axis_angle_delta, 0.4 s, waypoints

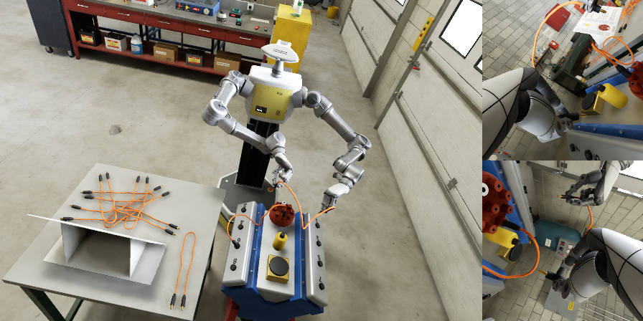R 689 90 258, 87 -33 -37, 35 94 -2, 0, tips 17 40 132, 19 60 133, 7 49 68, -11 46 60. L 735 339 196, 53 -11 -84, -54 72 -44, 0, tips 17 -41 133, 17 -61 135, 7 -48 68, -11 -47 60. Base. Camera 1635 -87 1200, -75 -1 -66, -14 98 14

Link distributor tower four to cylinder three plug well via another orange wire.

right position: 1.6 11.2 -8.4; rotation: 0.02 -1.00 0.00 13.6; gripper: 0.0; thumb: -0.8 2.8 -1.3; index: 0.5 -2.8 -1.6; middle: 0.0 -0.1 0.1; ring: 0.0 0.0 0.0
left position: 4.7 7.3 -10.7; rotation: -0.08 -1.00 -0.06 12.2; thumb: 0.4 -3.3 -1.6; index: 0.7 3.2 -1.7; middle: 0.0 0.0 0.0; ring: 0.0 0.1 0.0
base: 0.0 0.0 0.0
